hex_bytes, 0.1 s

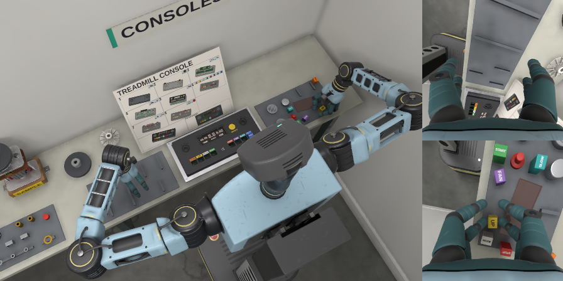R 445 1394 718, -29 93 -23, -62 0 78, 17, tips 19 -16 131, 19 17 131, -19 18 131, -19 -17 131. L -288 1304 398, 0 100 0, -68 0 73, 112, tips 19 66 131, 19 -66 131, -19 -66 131, -19 66 131. Base. Camera 1435, 0 92 38, 100 0 0

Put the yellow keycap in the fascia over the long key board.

800800800800800800E828008257F38007D27ED8007D57F380082F7ED800800800800800800000800800800800800800800800800800800800800800800
